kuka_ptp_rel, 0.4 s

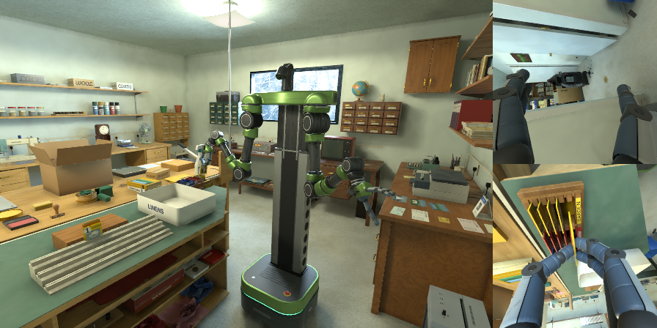R joints 91 5 137 21 -105 -162, 171 -579 170, 40 11 -91, -5 99 10, 0, tips 0 -8 145, 12 7 146, -12 8 146. L joints 56 0 133 0 -101 0, 369 637 196, 55 78 -31, -18 -25 -95, 126, tips 0 75 145, 12 -74 147, -12 -74 147. Torso joints 612. Base. Camera 1474 772 587, -78 -58 -22, -60 80 1

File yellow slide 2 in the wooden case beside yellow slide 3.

R: PTP_REL {A1 1.17, A2 -1.95, A3 -1.74, A4 2.13, A5 3.49, A6 -1.16}
R: SET_index({index_x 0.0, index_y -1.2, index_z -1.6})
L: PTP_REL {A1 -0.05, A2 0.03, A3 -0.05, A4 -0.04, A5 0.01, A6 0.03}
